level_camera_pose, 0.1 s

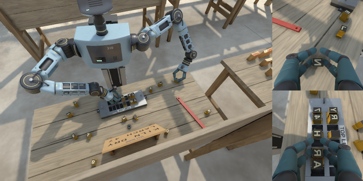R -152 871 500, 52 84 17, 32 0 -95, 14, tips 19 -17 130, 19 14 129, -19 21 131, -19 -21 131. L 323 886 682, -40 74 -54, -80 0 60, 6, tips 19 13 128, 19 -10 127, -19 -19 131, -19 20 131. Base. Camera 1791, -1 84 55, 100 1 0
R462718375552584517532500405014t500500500i500500500m500500500r500500500 L581722421460574446420500560006t500500500i500500500m500500500r500500500 B500500500

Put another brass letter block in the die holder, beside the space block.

R462718375552584517532500405035t500491502i500512502m500506501r500495500 L581719421460574446420500560006m500511496r500489496
